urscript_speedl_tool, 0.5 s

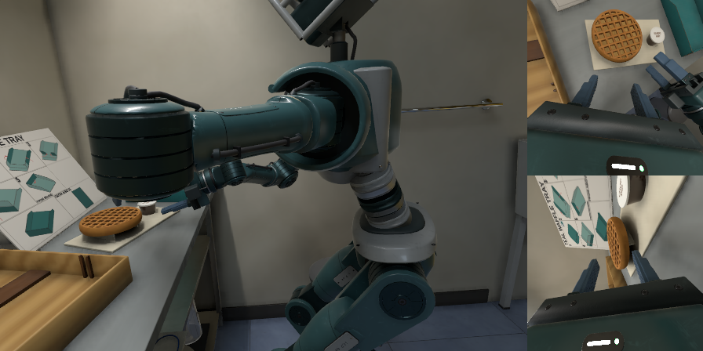R -293 267 800, -95 28 -12, 26 95 18, 60. L -300 204 662, -39 81 44, 67 -8 74, 60. Base. Camera 1147, -2 26 96, 100 6 0

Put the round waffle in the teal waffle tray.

speedl(in_tool([-0.083, 0.023, 0.004, 0.03, 0.18, 0.34]), a=5) # right
rq_move(116) # right
speedl(in_tool([-0.040, -0.087, -0.041, 0.27, 0.10, -0.13]), a=5) # left
rq_move(117) # left
set_base([0.000, 0.000, 0.000])
